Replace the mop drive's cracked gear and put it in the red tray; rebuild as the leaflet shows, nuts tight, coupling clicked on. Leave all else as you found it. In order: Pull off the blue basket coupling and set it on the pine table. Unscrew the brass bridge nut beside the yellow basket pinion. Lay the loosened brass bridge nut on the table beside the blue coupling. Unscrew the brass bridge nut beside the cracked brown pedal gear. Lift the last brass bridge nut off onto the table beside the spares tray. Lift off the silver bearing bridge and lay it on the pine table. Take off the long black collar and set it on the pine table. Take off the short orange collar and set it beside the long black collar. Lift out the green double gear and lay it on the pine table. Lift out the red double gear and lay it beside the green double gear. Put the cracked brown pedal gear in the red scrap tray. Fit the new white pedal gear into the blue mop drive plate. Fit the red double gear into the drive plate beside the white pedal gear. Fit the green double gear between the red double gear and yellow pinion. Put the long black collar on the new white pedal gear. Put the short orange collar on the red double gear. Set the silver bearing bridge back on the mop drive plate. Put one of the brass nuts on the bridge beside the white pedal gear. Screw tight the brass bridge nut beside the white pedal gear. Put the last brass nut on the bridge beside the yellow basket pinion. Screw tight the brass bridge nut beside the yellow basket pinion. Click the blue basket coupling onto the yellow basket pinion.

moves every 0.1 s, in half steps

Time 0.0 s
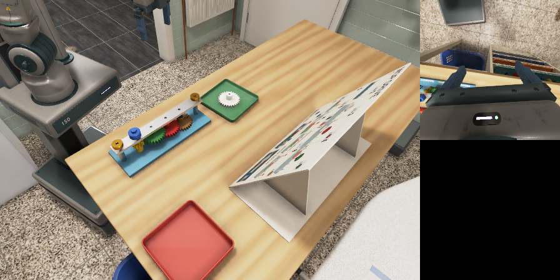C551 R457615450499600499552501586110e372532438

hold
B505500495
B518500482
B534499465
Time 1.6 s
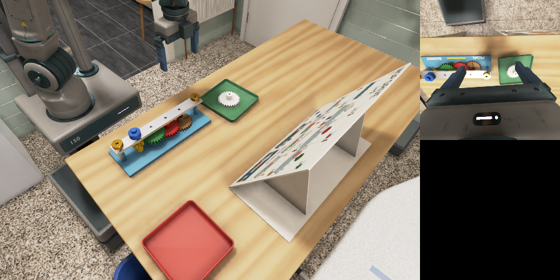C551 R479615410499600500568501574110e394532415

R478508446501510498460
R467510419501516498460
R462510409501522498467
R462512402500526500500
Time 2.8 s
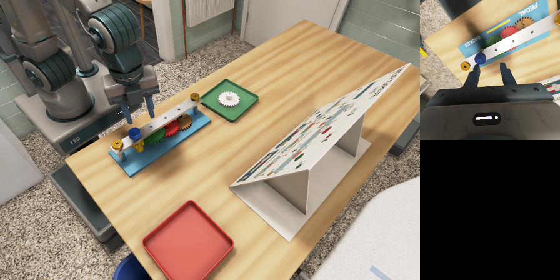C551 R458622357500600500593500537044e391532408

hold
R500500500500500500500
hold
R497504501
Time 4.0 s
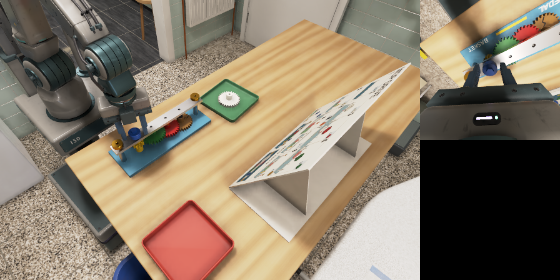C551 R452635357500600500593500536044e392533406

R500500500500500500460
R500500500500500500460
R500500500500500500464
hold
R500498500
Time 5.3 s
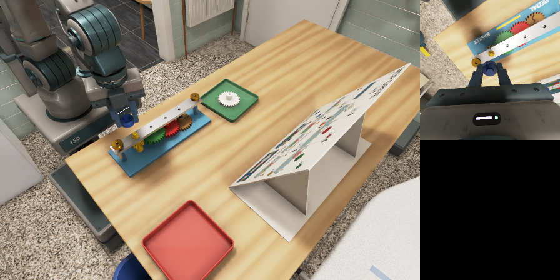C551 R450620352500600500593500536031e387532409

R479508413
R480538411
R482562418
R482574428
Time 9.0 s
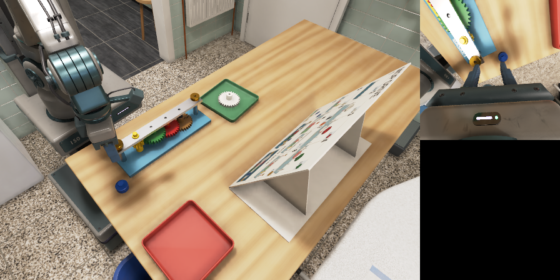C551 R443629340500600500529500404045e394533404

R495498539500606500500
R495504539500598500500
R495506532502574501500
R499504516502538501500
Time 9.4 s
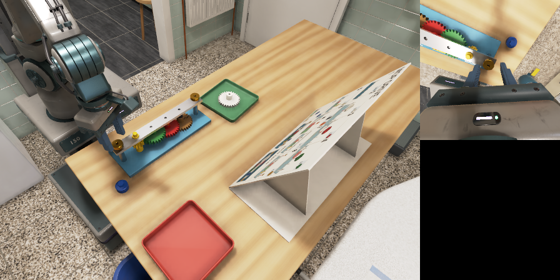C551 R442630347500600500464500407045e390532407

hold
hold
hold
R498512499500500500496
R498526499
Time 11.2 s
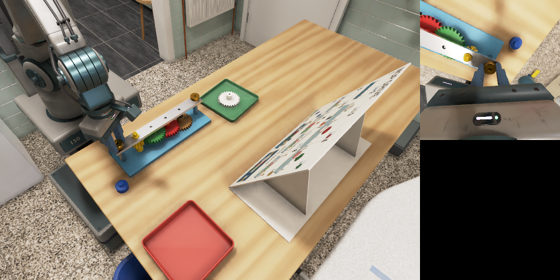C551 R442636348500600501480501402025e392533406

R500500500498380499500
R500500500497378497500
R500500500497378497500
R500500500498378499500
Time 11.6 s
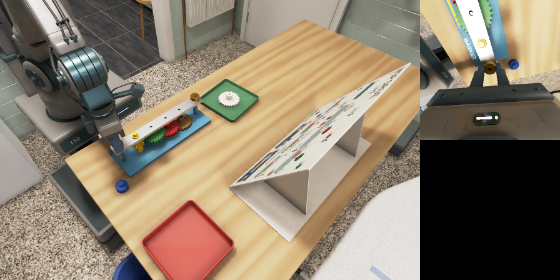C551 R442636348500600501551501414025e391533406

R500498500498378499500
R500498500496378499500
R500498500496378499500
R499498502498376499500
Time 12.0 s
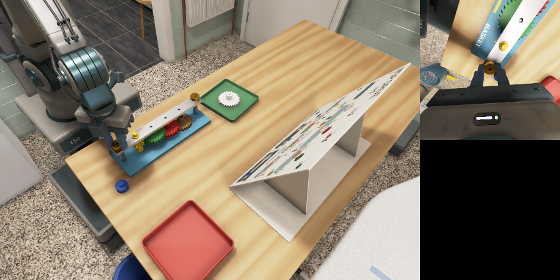C551 R442636348499600500600501494025e391533405

R499498502498376499500
R499498502499378497500
R497498501499378497500
R497498501498378499500
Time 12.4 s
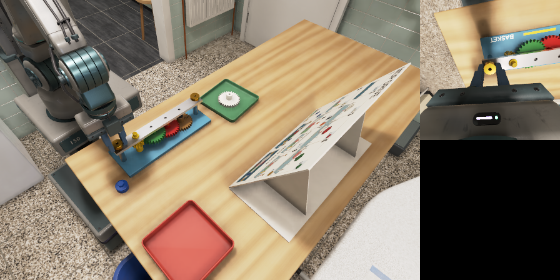C551 R442636348500600500570500572025e391533405

R497498501498378499500
R498498499498378499500
R498498499498378499500
R498498499498378499500
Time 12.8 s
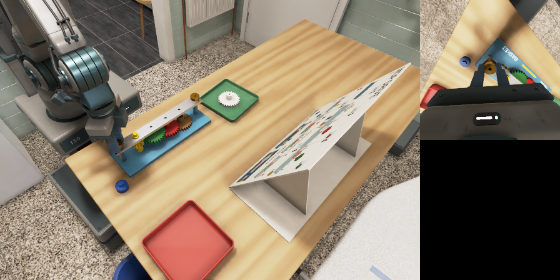C551 R442636348500600501491499600025e390533405

R496498499498378499500
R496498499498378499500
R496498499496378499500
R496498499496378499500
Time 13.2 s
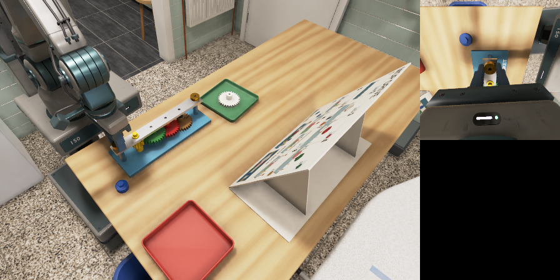C551 R442636348499600501418499558025e390533404

R498498499499378497500
R499498497499378497500
R499498497499378497500
R499498497499404497500
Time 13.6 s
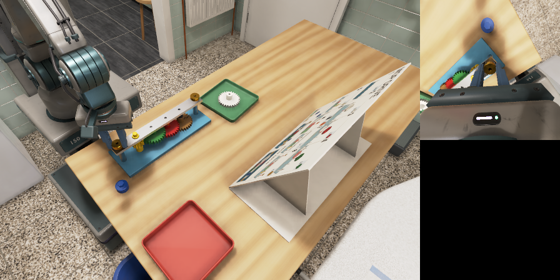C551 R442636348499600501401499486025e390533404

R499498497499450497500
hold
R499498497499498497500
hold
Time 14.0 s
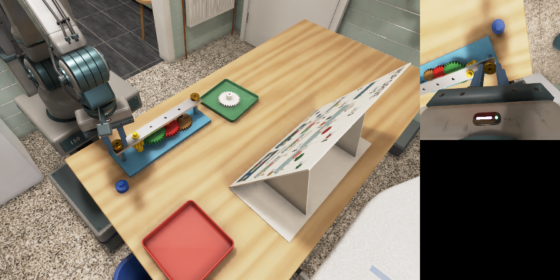C551 R442636348499600501411500455025e390533404

hold
R499498497499502497510
R499498497499502497509
hold
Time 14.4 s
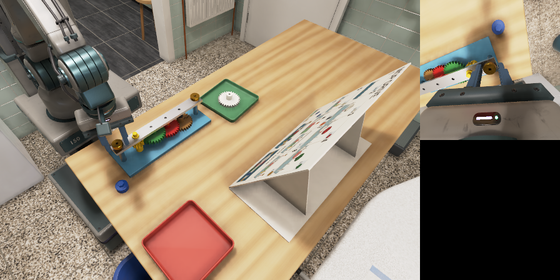C551 R442636348500600500411500455034e389533404

hold
R499500502500526500500
R499500502502570501500
R502500501502604501500
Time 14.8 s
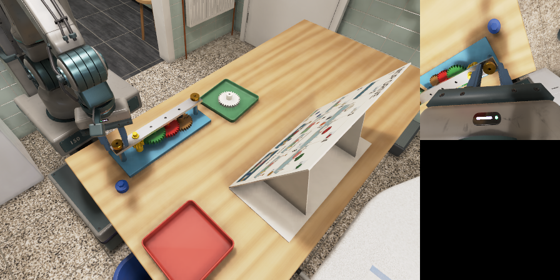C551 R442635348500600500403500475034e389532404

R503500499502618501500
R500500500500620500500
R498500499500620500500
R500500500502620501500
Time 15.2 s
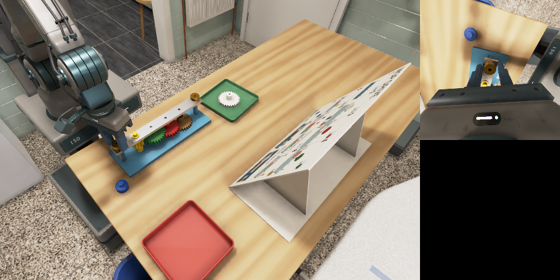C551 R442635348500600500416500555034e389533405

R500500500502620501500
R500500500502620501500
R500500500500620500500
R500500500502620501500
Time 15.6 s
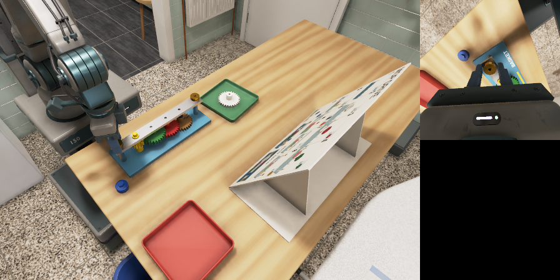C551 R442636348500600500486500599034e390533405

R500500500502620501500
R500500500502620501500
R500500500500620500500
R498500499500620500500
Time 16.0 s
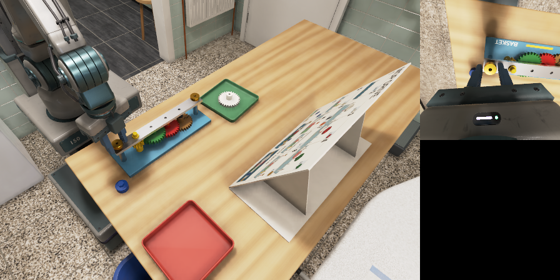C551 R442636348500600500565500576034e390533405

R500500500501620498500
R500500500503620499500
R500500500502620501500
R500500500502620501500
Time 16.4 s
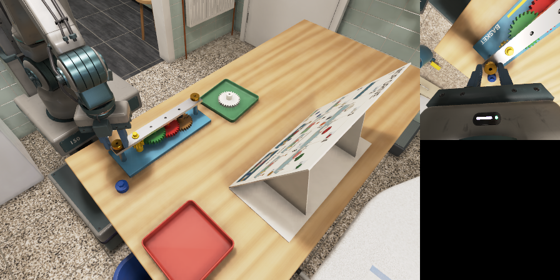C551 R442636348500600500600500502034e390533405

R500500500502620501500
R500500500502620501500
R502500501502620501500
R500500500500620500500
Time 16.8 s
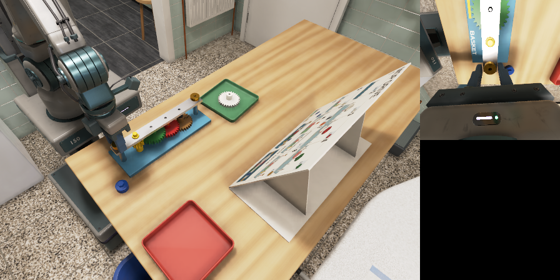C551 R442636348500600501568501426034e391533405

R500500500500620500500e506500508
R500500500500620500500
R502500501502618501500
R498500499502594501500
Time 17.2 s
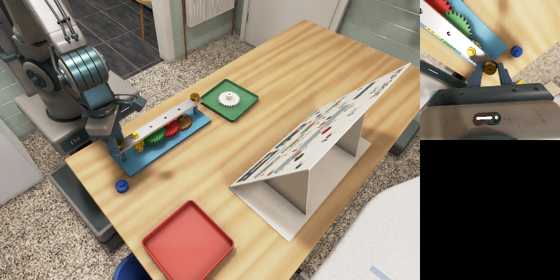C551 R442636348500600500490500400034e392533406

R498500499500550500500
hold
hold
hold
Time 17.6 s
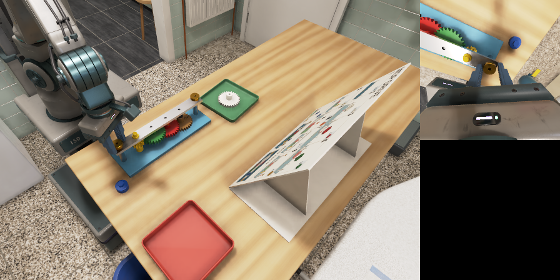C551 R442636348500600500469500405034e392533406

R500500500500500500466
hold
hold
hold
R500500500500474500500
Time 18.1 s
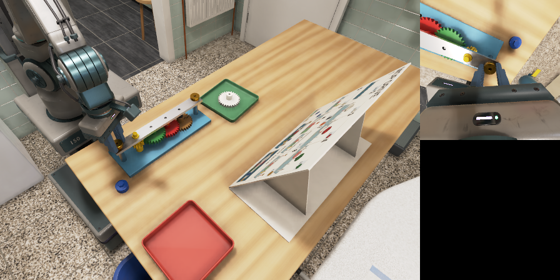C551 R442636348500600500469500405025e392533406

R500500500500430500500
R500500500498396499500
R500500500498384499500
R500500500498382499500
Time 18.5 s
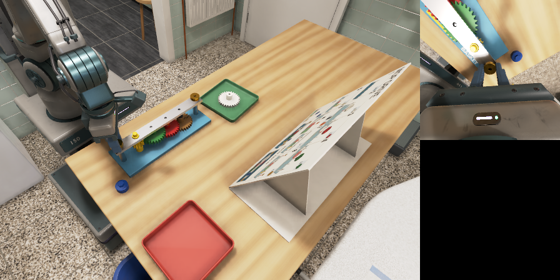C551 R442636348500600500529500404025e392533406

R500498500498382499500
R500498500498380499500
R500498500498380499500
R499498502497382497500
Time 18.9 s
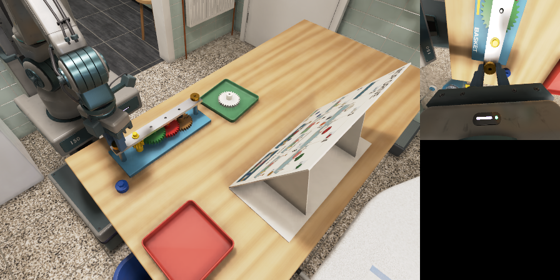C551 R442636348499600501591501458025e392533405

R499498502497382497500
R499498502499380497500
R499498502498380499500
R499498502498382499500
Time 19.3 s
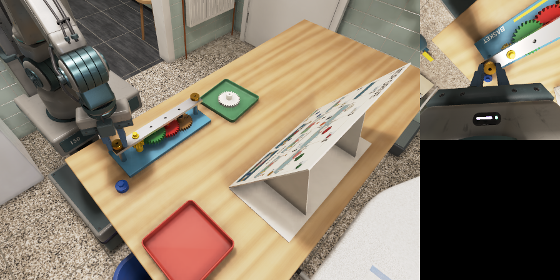C551 R442636348499600500592500539025e391533405

R499498502498382499500
R497498501498382499500
R497498501498380499500
R497498501498380499500
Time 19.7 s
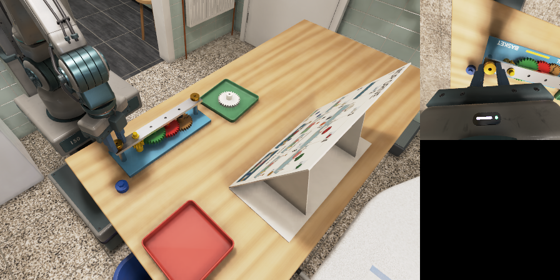C551 R442636348500600500532500595025e390533405

R497498501498382499500
R497498501498382499500
R498498499498382499500
R498498499498382499500
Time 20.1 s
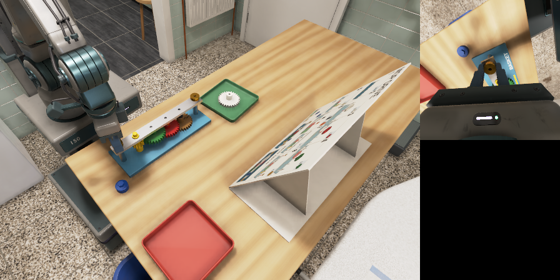C551 R442636348500600501452499587025e390533405

R498498499498382499500
R498498499498382499500
R498498499496380499500
R498498499497380497500
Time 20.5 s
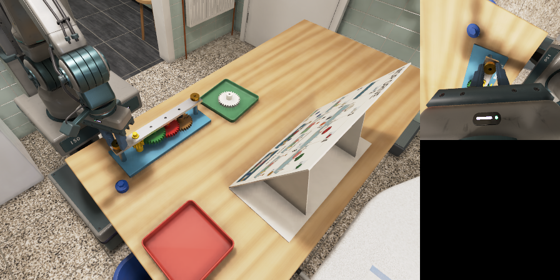C551 R442636348499600501403499523025e390533404

R498498499499382497500
R498498499499408497500
R498498499499450497500
hold
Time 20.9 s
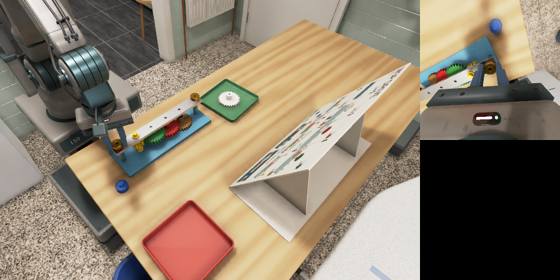C551 R442636348499600500408500461025e389533404

hold
hold
R500498500500502500510
R500498500500502500509
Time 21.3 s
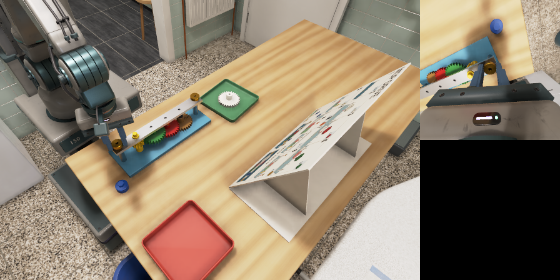C551 R442635348499600500408499460036e390533404

hold
hold
R500500500501526498500
R498500499501570498500
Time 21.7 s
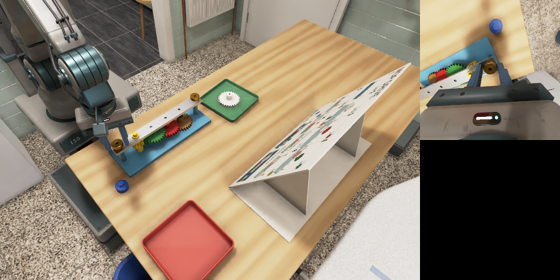C551 R442635348499600500408500462034e389533404

R498500499500604500500
R500500500502618501500
R502500501502620501500
R501500498502620501500
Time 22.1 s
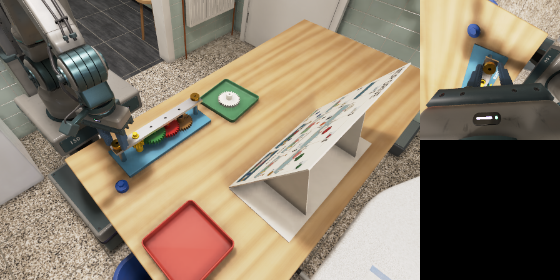C551 R442635348500600500409500542034e390533405

R500500500500620500500
R500500500500620500500
R500500500502620501500
R500500500502620501500
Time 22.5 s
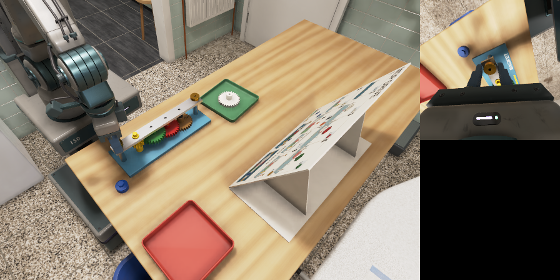C551 R442635348500600500471500596034e390533405

R500500500502620501500
R500500500502620501500
R498500499502620501500
R500500500500620500500
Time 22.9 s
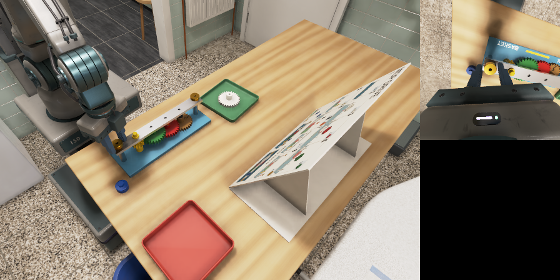C551 R442635348500600500552500585034e390533405

R500500500500620500500
R500500500501620498500
R500500500503620499500
R498500499502620501500
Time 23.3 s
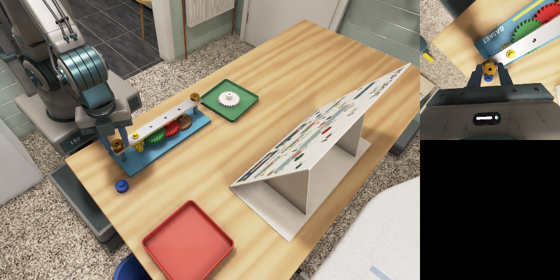C551 R442635348500600500596500527034e390533405

R500500500502620501500
R502500501502620501500
R500500500502620501500
R500500500502618501500
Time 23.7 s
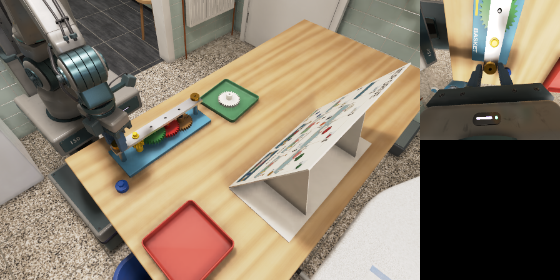C551 R442635348500600500578501437034e391533405

R500500500500618500500
R500500500500620500500
R500500500500620500500
R500500500502620501500
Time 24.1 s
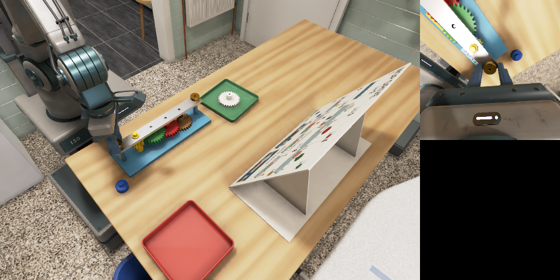C551 R442635348500600500505500400034e391533406

R500500500502594501500e506500506
R500500500500550500500
hold
R498500499500502500500
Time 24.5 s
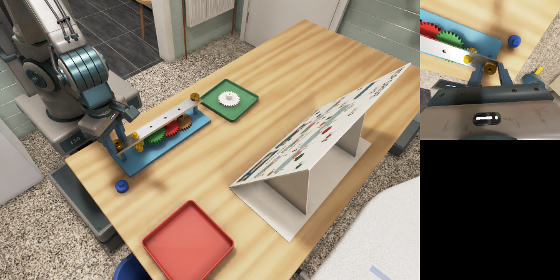C551 R442635348500600500463500407034e392533407

hold
R500500500500500500466
hold
hold
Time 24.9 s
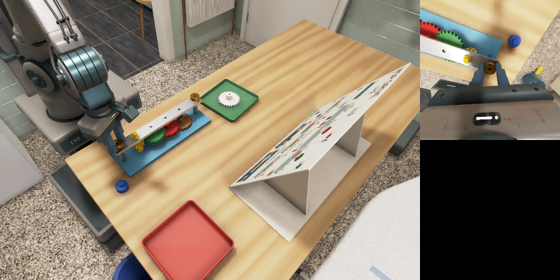C551 R442635348500600500463500407025e392533406

hold
R500498500500474500500
R500498500500430500500
R500498500498394499500
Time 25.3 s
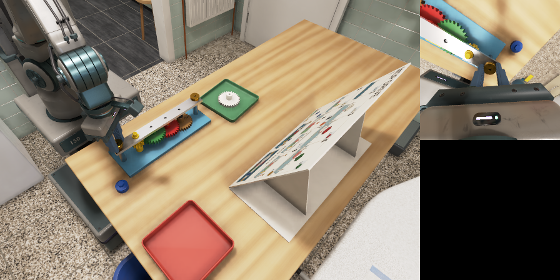C551 R442635348500600500493500400025e392533406

R500498500498382499500
R500498500498380499500
R499498502498380499500
R499498502498380499500
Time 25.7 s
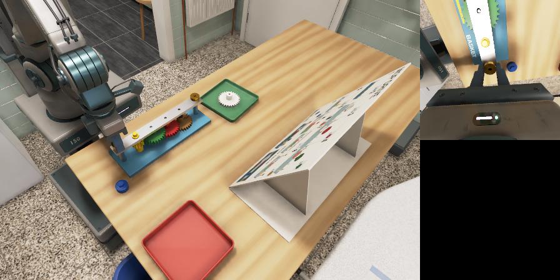C551 R442635348499600501570501428025e392533406

R499498502497380497500
R499498502497380497500
R499498504499380497500
R497498503498380499500
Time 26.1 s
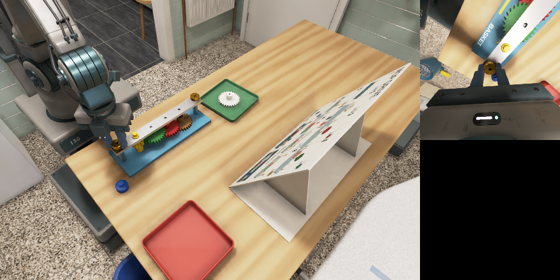C551 R442635348500600500600500494025e391533406

R497498503498380499500
R497498503498380499500
R497498503498380499500
R495498502498380499500
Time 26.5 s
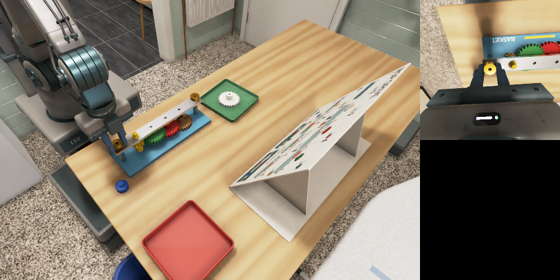C551 R442635348500600500563500578025e390533405

R496498501500380500500
R496498501500380500500
R496498501498380499500
R496498501498380499500
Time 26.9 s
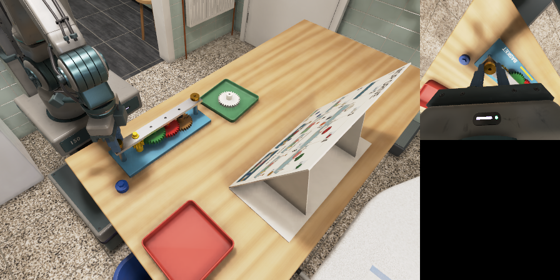C551 R442635348500600500483500599025e390533405

R496498501498380499500
R496498499497380501500
R496498499498380499500
R496498499496380499500
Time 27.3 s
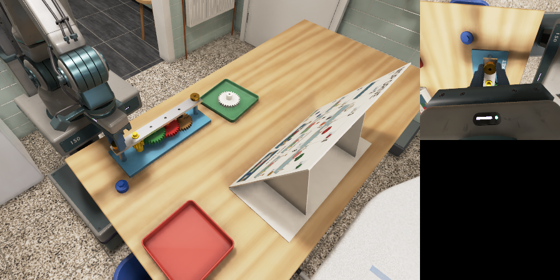C551 R442635348500600501415499553025e390533405

R496498499496380499500
R497498497496382499500
R499498497498380499500
R499498497498406499500
